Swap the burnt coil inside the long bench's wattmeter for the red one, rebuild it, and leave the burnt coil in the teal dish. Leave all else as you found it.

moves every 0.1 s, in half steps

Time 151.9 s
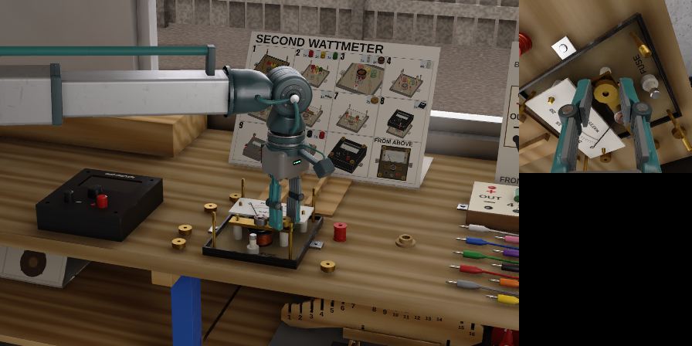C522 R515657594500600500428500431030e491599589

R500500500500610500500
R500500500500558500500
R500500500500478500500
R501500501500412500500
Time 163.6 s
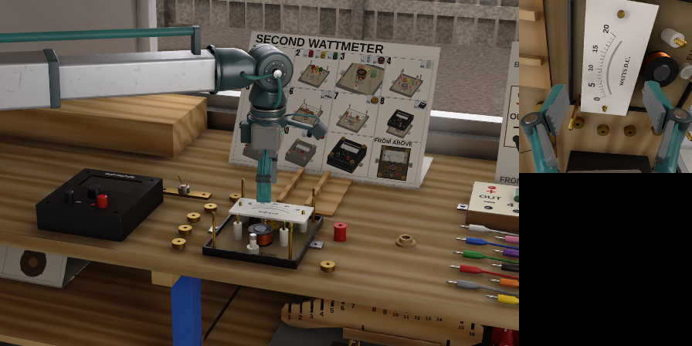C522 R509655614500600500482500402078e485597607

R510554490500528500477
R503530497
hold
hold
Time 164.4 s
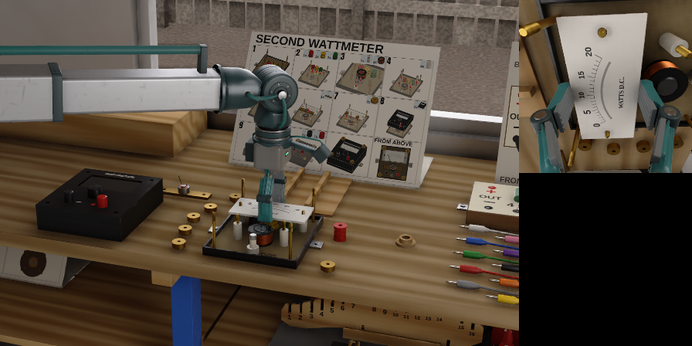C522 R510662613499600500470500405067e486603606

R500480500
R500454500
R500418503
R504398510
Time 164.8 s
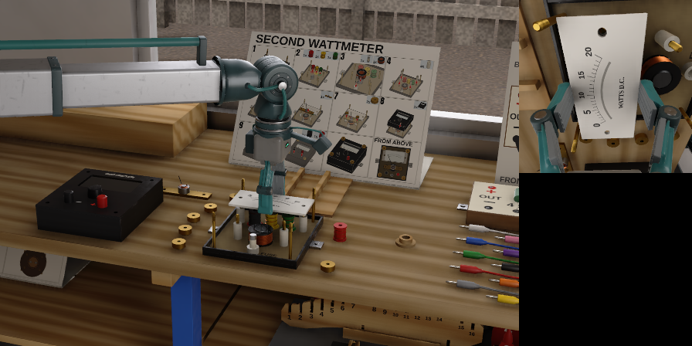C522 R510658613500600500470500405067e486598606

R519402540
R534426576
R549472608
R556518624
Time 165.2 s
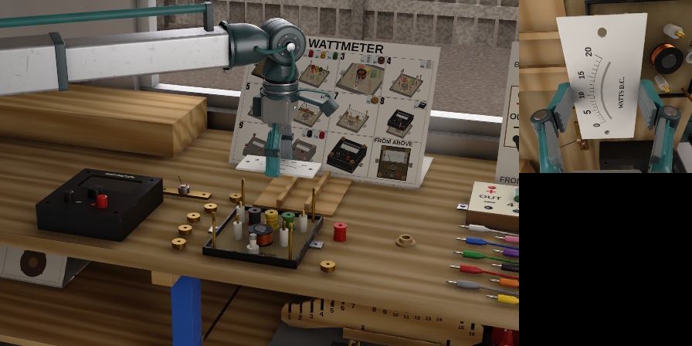C522 R514642623500600500470500405067e491586615

R552566614
R542598596
R527610563
R515600536
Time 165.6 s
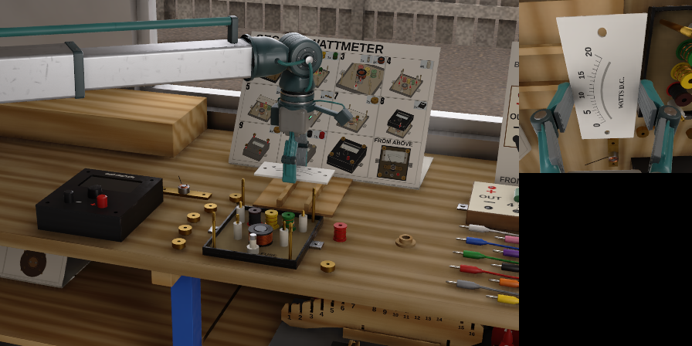C522 R522656640499600499470499405067e499598631

R505576514
R501550504501500499511
R500526500
R500510500
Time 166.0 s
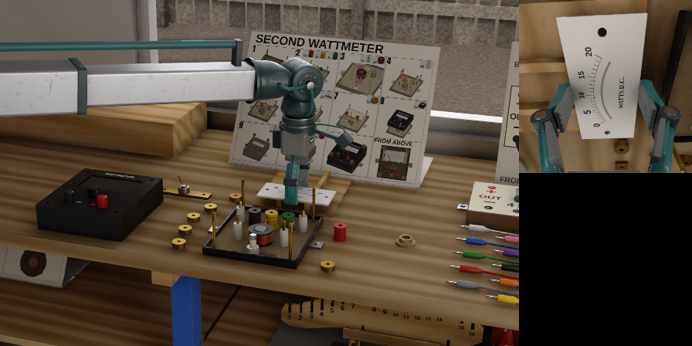C522 R522666642500600500470500405067e500607632

hold
hold
hold
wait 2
R494476491
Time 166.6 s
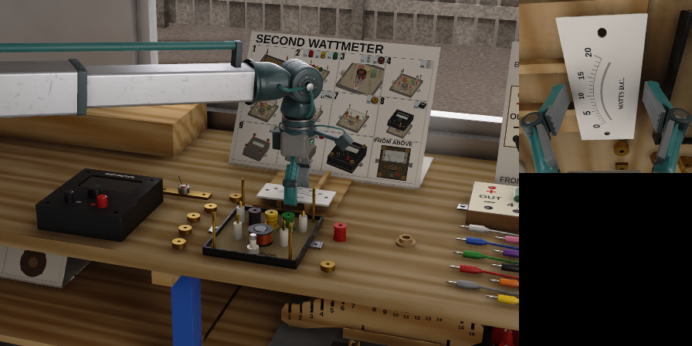C522 R522666642500600500470500405078e500608632

R483452480500500500460
R460436450500500500460
R436438420500500500460
R418456395500500500460
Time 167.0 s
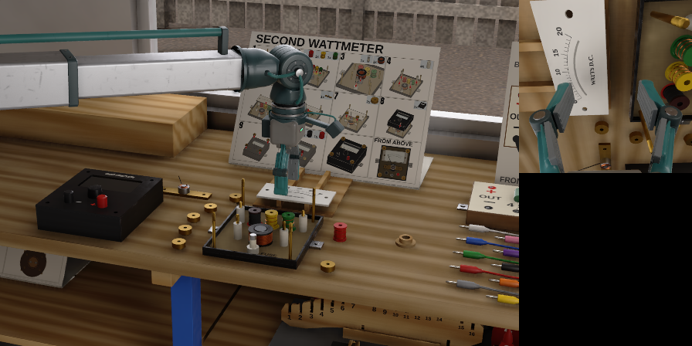C522 R516657633500600500470500405062e494600626

R413474387500500500465
R421496401
R439512423
R464516454
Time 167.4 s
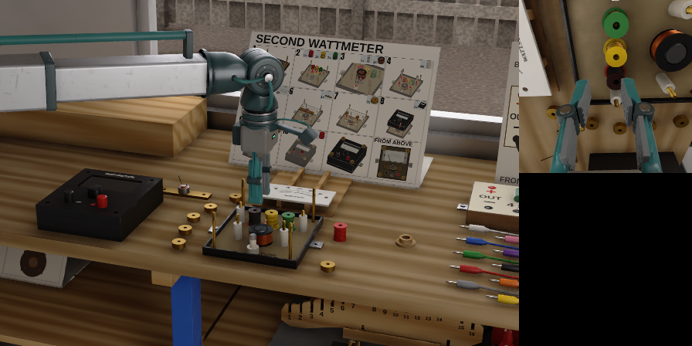C522 R504655618500600500470501405033e481598610

hold
hold
hold
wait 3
R500516500
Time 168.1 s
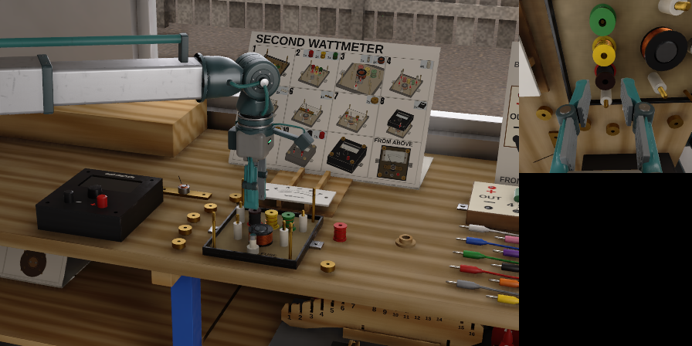C522 R502657616500600500470500405033e479599607

R500530500
R500538500
R500534500
R500522500
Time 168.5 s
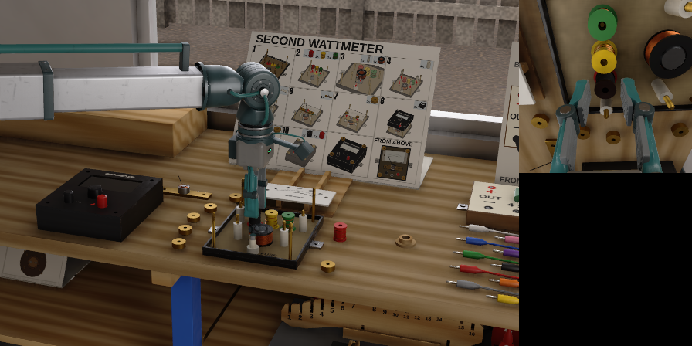C522 R502662616500600500470500405033e479603607

hold
hold
R500500500500500500477
hold
hold
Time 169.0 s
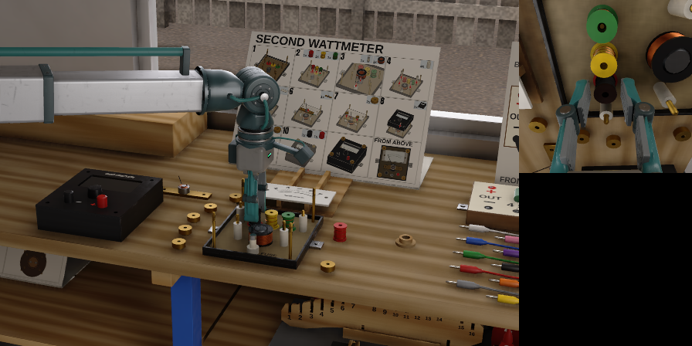C522 R502663616500600500470500405033e479605607

hold
hold
hold
hold
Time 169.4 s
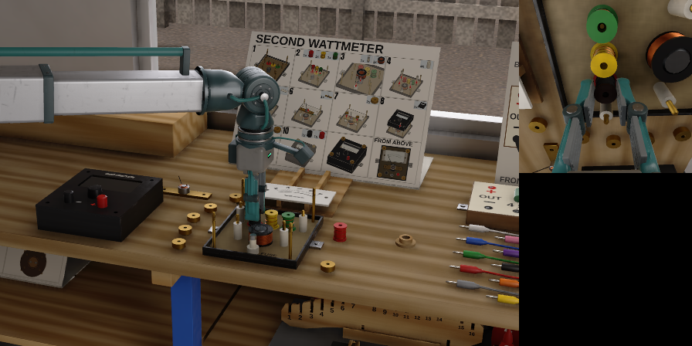C522 R502663616500600500470500405023e479605607

hold
hold
hold
R500488500
R500476500
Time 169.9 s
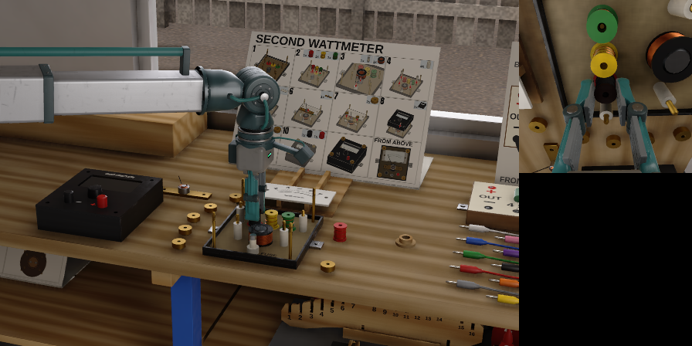C522 R502663616500600500470500405023e479604607

R499460501
R496446501500498500500
R480428505500488500500
R457414511500476500500
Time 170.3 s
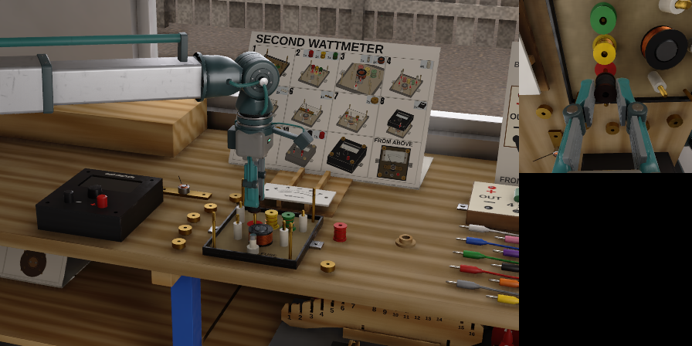C522 R502655616500600500471500404023e478597608

R418418521500468500500
R382434530500464500500
R355458537500462500500
R342478541500462500500
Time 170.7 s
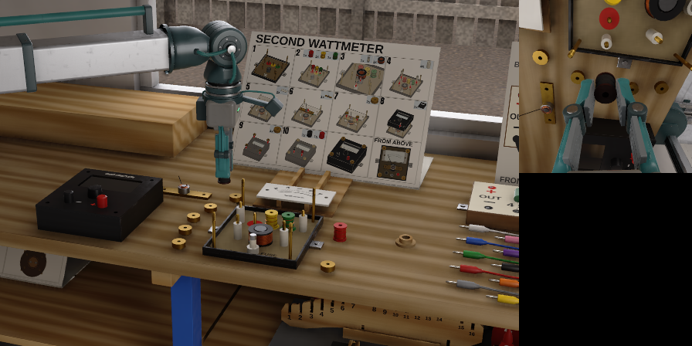C522 R485643620500600500491500400023e462586611

R339490541499462501500
R338496542499464501500
R339500541499464501500
R339500541501464501500
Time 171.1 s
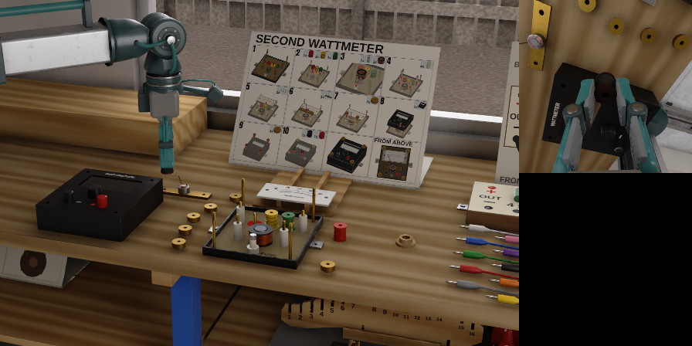C522 R458642627500600499512499401023e435585616

R339500541501462501500
R338500542501462501500
R338500542500462500500
R339500541500462500500
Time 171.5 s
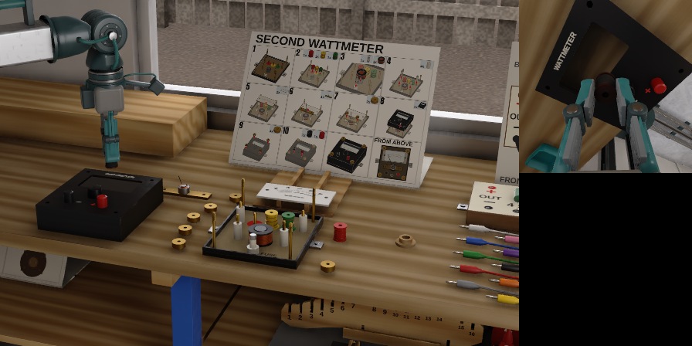C522 R431642634501600500533500406023e410586620

R339500541500464500500
R339500541500464503500
R339500541500464503500
R339500541500462503500
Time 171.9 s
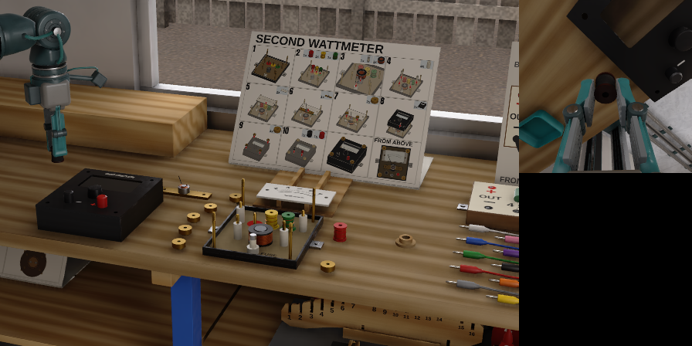C522 R404642641500600500553499415023e385586625

R339500541501462501500
R339500541501462501500
R339504541501464501500
R339510541500464500500
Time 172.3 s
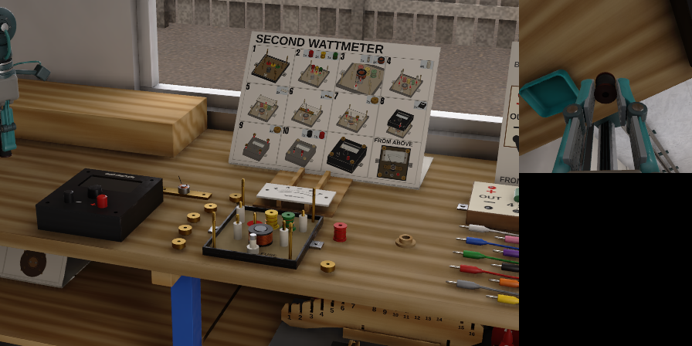C522 R377642647500600500570500428023e361586629

R347526540500462500500
R359542536500462503500
R395558526500462503500
R433564517500466503500
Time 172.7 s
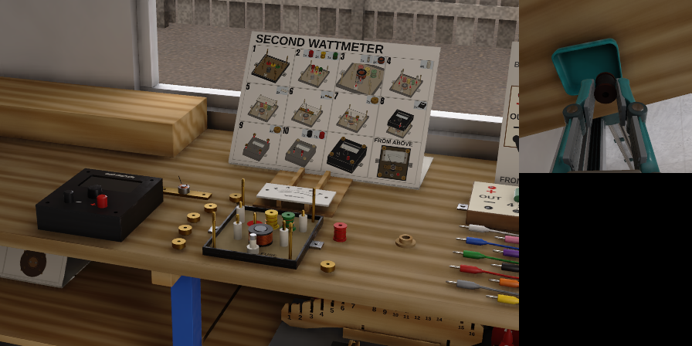C522 R355646653501600499582499443023e340591632

R467548509501476501500
R487528504
hold
R500502500
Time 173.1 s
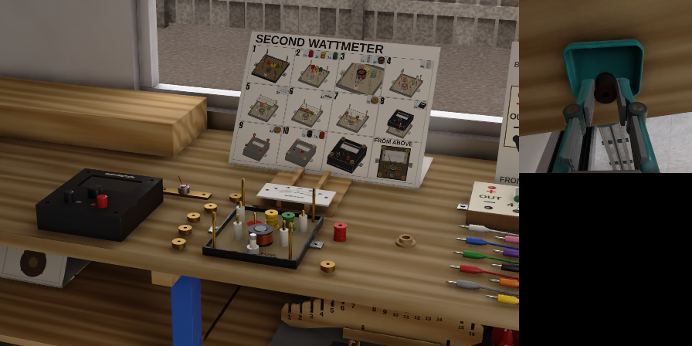C522 R349654654500600500589500455023e337596633

hold
hold
R499514501500498500500
R497528500500496500500
R497542500
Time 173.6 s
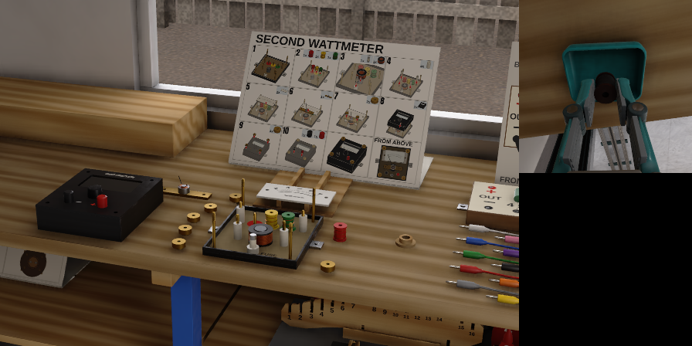C522 R349657654500600500590500456023e337597633

R499546499
R500542500
R500534500500500500510
R500520500500500500509
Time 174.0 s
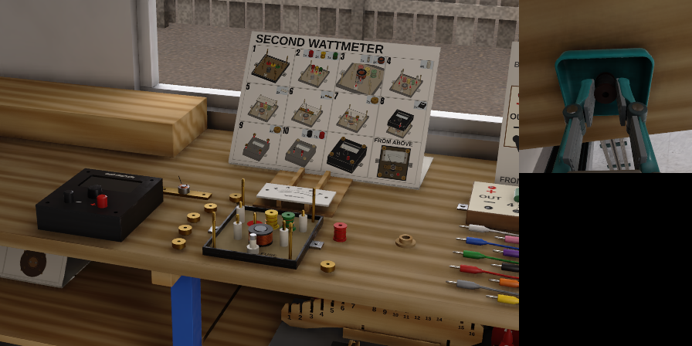C522 R349663654500600500590500456023e337603633

R500510500
hold
hold
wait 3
R500492500500508500500
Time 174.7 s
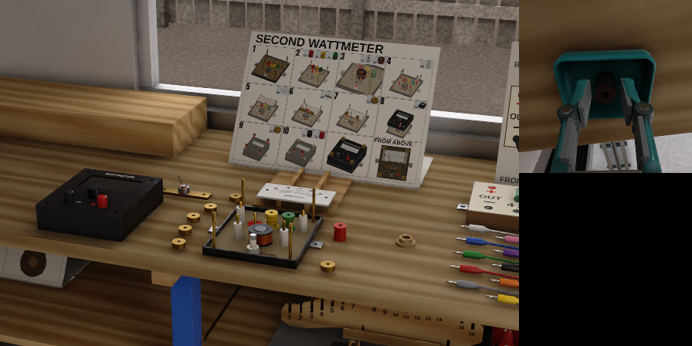C522 R349664654500600500590500456032e337604633

R500482500500518500500
R500470500500526500500
R503460500500528500500
R514440497500528500500
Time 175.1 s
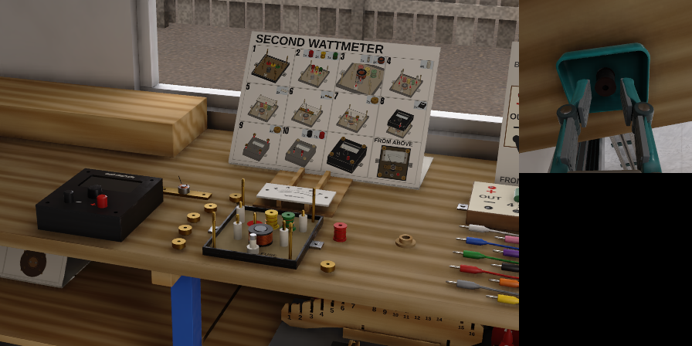C522 R349660654500600500584500446032e337601633

R533420491499526499500
R571414481499526499500
R609424469499526499508
R642444463500528500500
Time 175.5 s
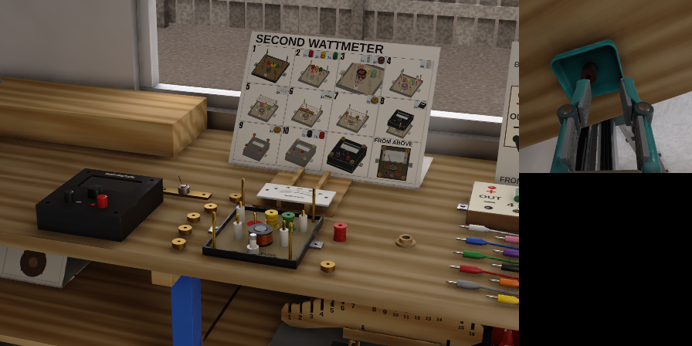C522 R358647652500600500575499433032e345590631

R658464459500528500500
R663482456500528497500
R666494456500526497500
R668500455500526497500
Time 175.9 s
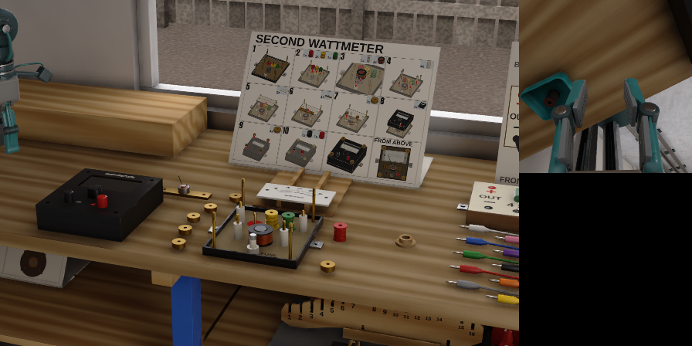C522 R385642645500600500563500422040e367586627

R668500455499526499500
R668500455499528499500
R665500455497528497500
R665502455499528496500
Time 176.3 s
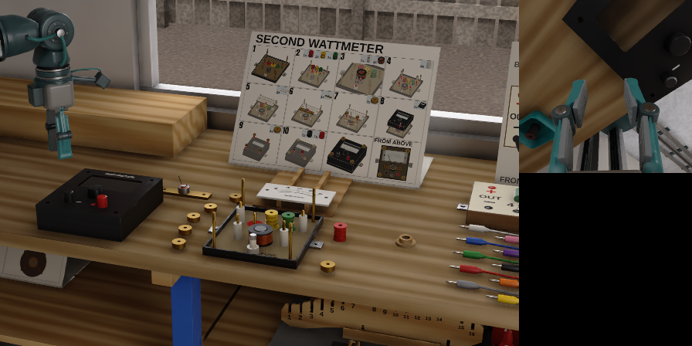C522 R409642639501600500552499414040e392586623

R665502455500526497500
R666500456500526497500
R666500456500528497500
R666500456500528497500
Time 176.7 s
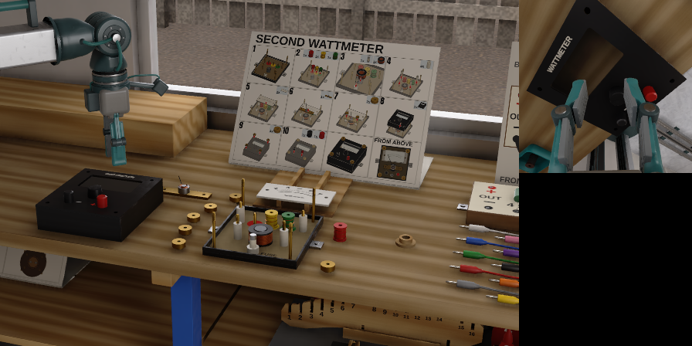C522 R440642631502600499536499407040e418586618

R666500456500528497500
R666500456500526497500
R665500455500526497500
R665500455500526497500
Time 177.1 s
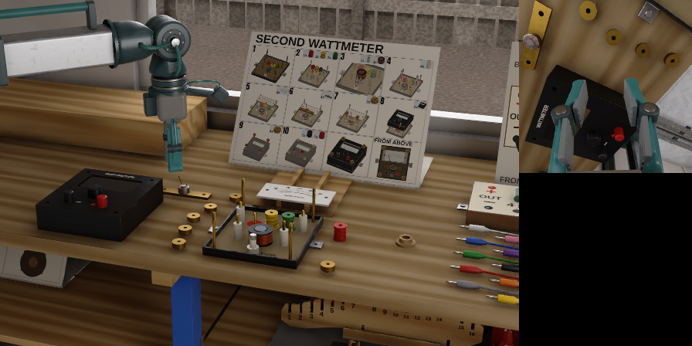C522 R468642623502600499521499402040e444586613

R665500455500528497500
R666500456500528497500
R665500455500528497500
R665500455500526497500
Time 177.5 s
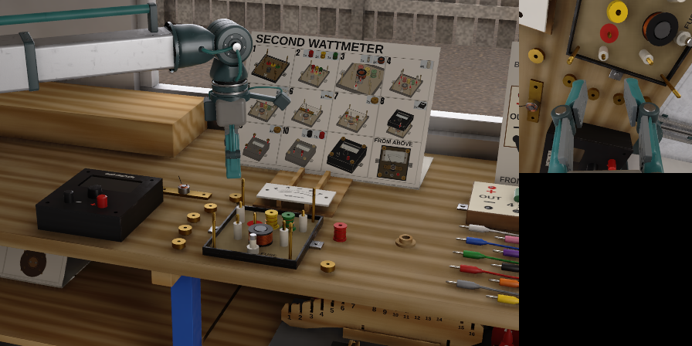C522 R492642617503600499507499400040e470586608

R665500455500526497500
R665504455500526497500
R662512458501528499500
R646540462501528499500
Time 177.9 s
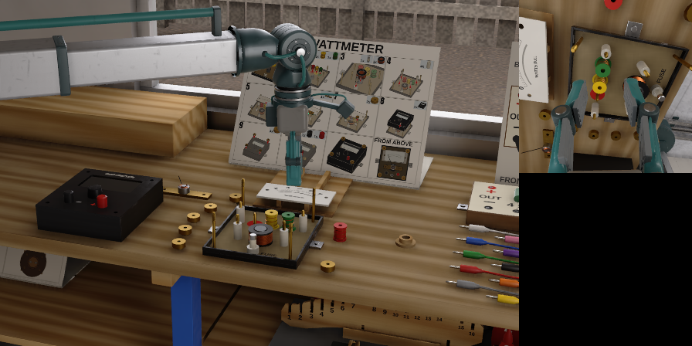C522 R523643609504600499489499401040e497587602

R624570467501528499500
R584590477500526497500
R546588487500526497500
R518560496500518497500
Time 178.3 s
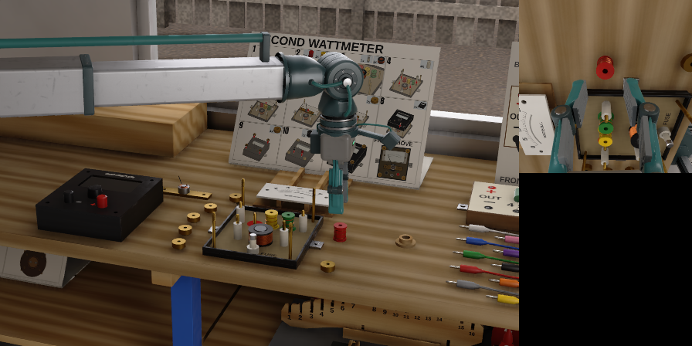C522 R539654605504600499476500403040e513598599

hold
hold
hold
hold
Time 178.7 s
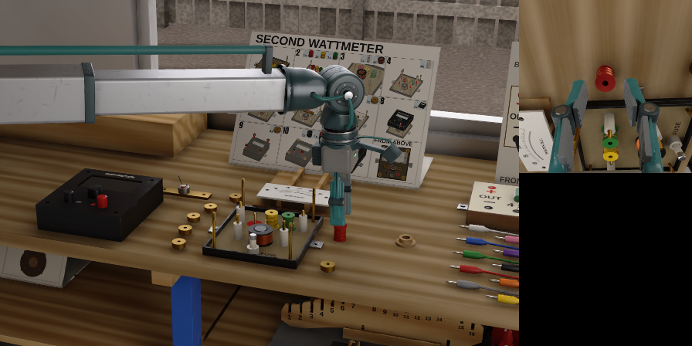C522 R541659604505600498470500405040e514601599

R499516501
R500528500
R500536500
R500530500
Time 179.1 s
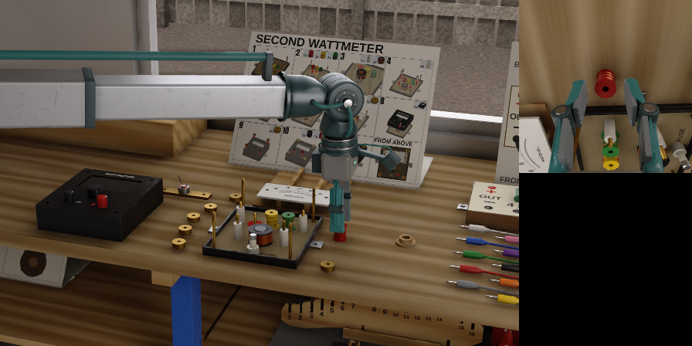C522 R541663604505600498470500405040e514604599

hold
R500508500
R500502500
R500502500500500500473
R500500500
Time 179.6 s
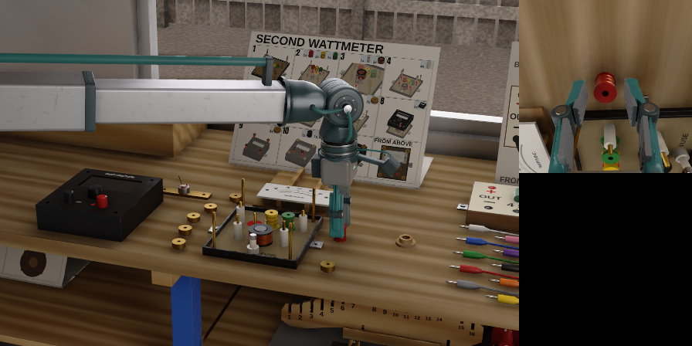C522 R541665604505600498470500405040e514607599

hold
hold
hold
hold
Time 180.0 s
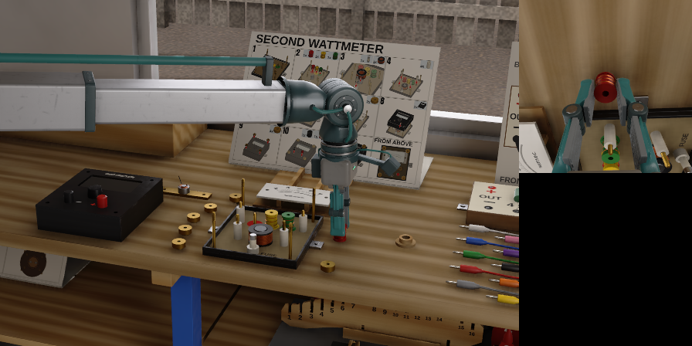C522 R540665604505600498470500405023e514607599

hold
hold
hold
hold
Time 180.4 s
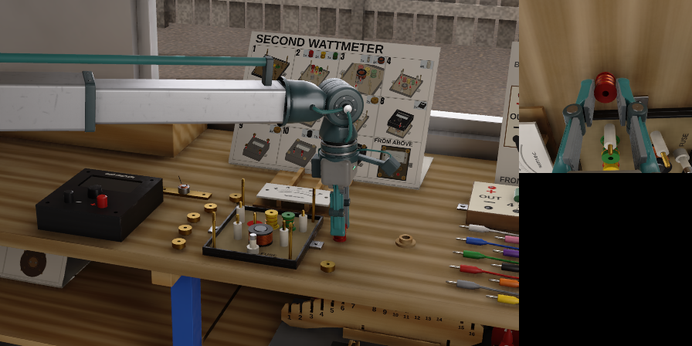C522 R540665604505600498470500405023e514607599

R497478500
R491454503
R472426508
R449412516
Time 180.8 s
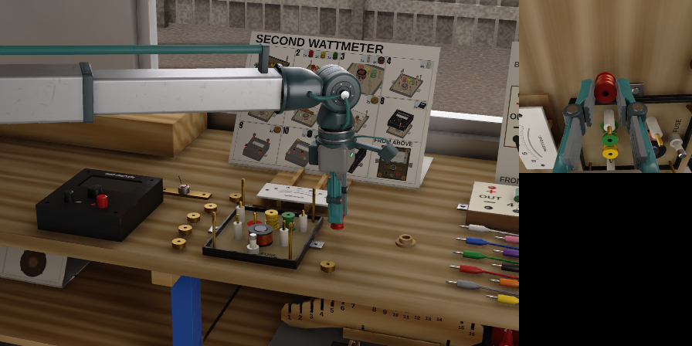C522 R539659605505600498470500405023e512601599

R416416525
R393428533
R373452539
R368472539
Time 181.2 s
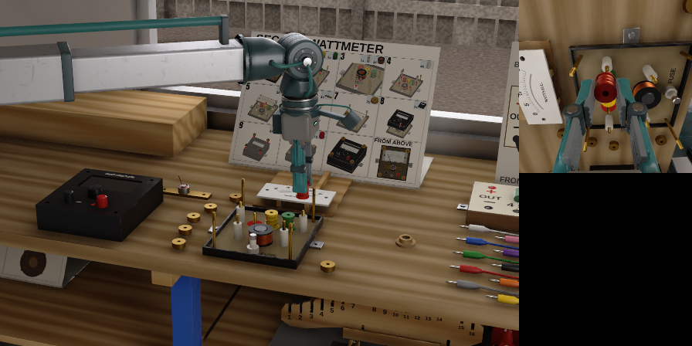C522 R523647609505600498470500405023e496590603

R373502536
R388528533
R422550523
R456558515
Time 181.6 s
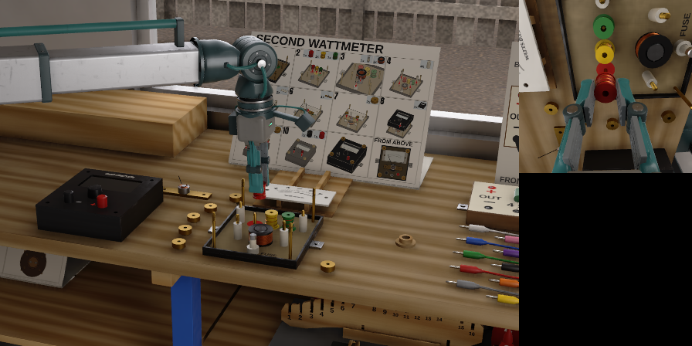C522 R503650615505600498470500405023e478592608

R483548505
R496534501
hold
hold
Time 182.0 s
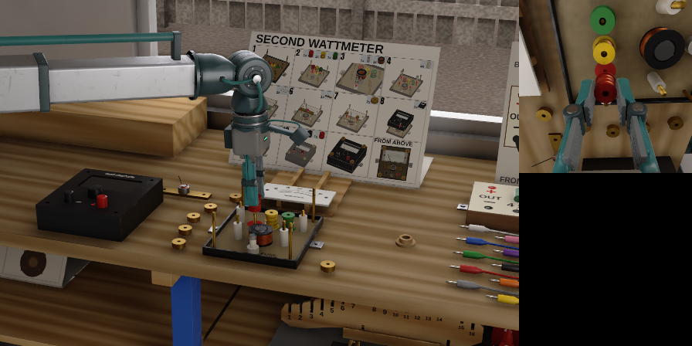C522 R502656616505600498470500405023e476598608

hold
R500500500
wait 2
R500504500
R500508500
R500514500
R500516500
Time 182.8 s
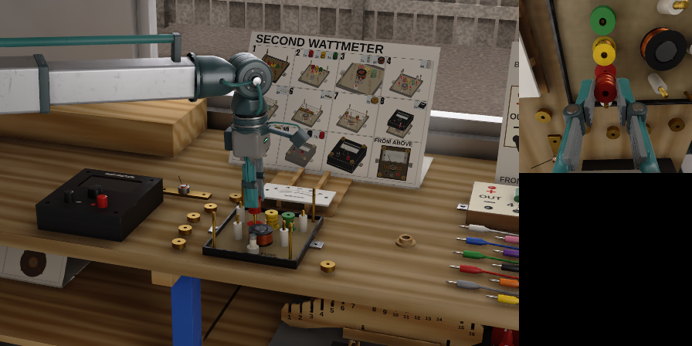C522 R502657616505600498470500405023e476599608

R500522500
R500528500
R500530500
R500526500
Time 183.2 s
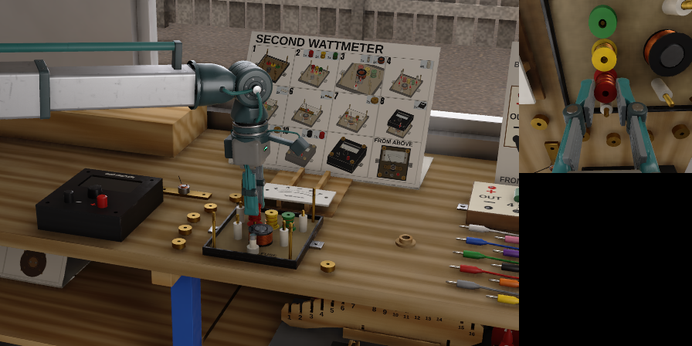C522 R502661616505600498470500405023e476603608

R500516500
hold
hold
R500502500500500500510
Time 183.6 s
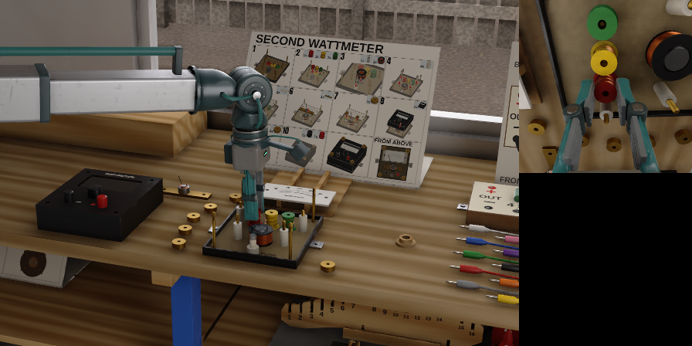C522 R502663616505600498470500405023e476605608

hold
hold
hold
hold
hold
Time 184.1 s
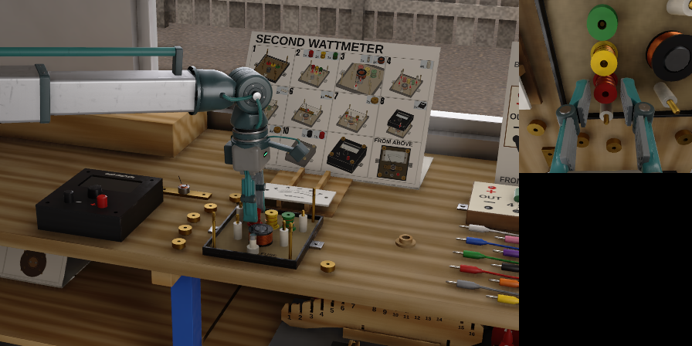C522 R502663616505600498470500405033e476605608

R500486500
R501470501
R506448506
R514436517500500503540
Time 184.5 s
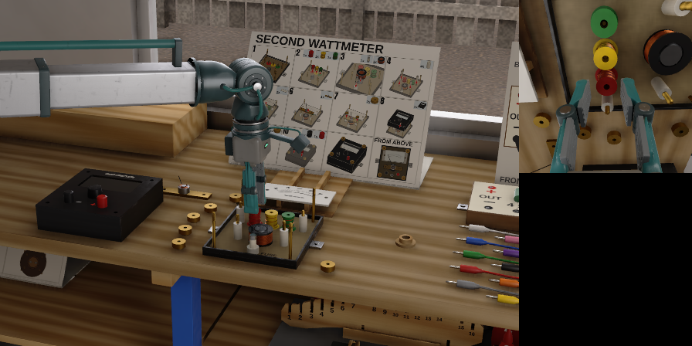C522 R502658616505600498470500405033e476601608

R535436544501500504540
R558444572501500504540
R575468595501500504539
R582496605
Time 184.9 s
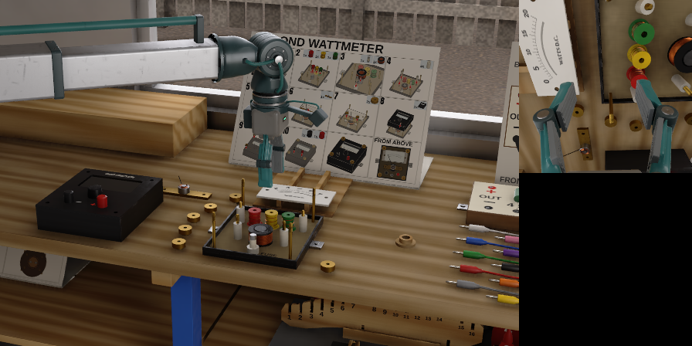C522 R511650628503600499470500405071e485593617

R577530598500500503500
R566556583500500503500
R544570557501500504500
R525568532
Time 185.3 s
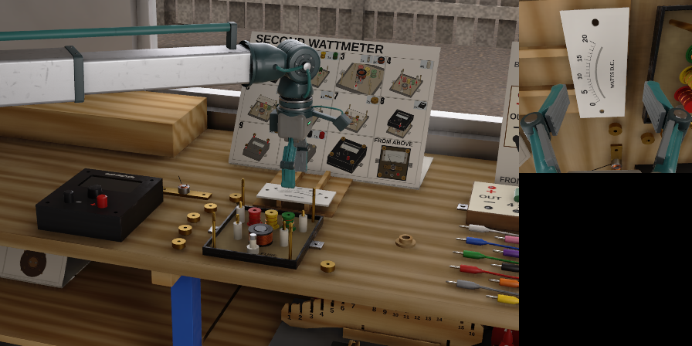C522 R522658641500600499470499405078e498599631

R508546511
hold
hold
R500502500
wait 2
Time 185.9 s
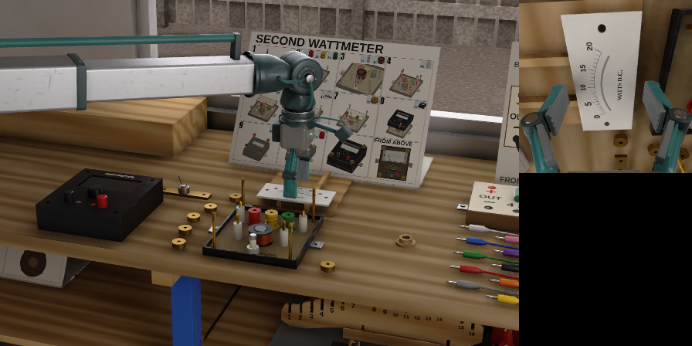C522 R522663642500600500470500405078e499604632

R500504500
R500510500
R500518500
R500522500
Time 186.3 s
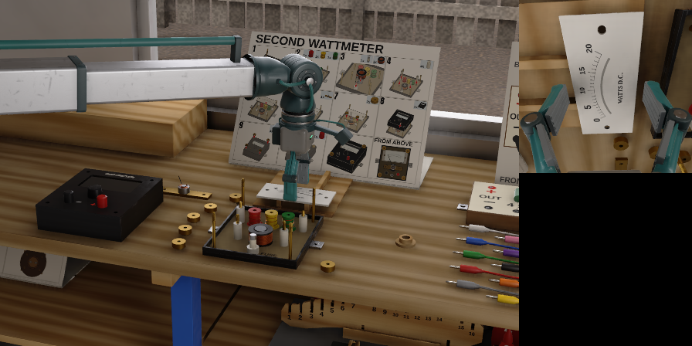C522 R522664642500600500470500405078e499606632

R500516500
hold
R500502500
R500500500500500500477
hold
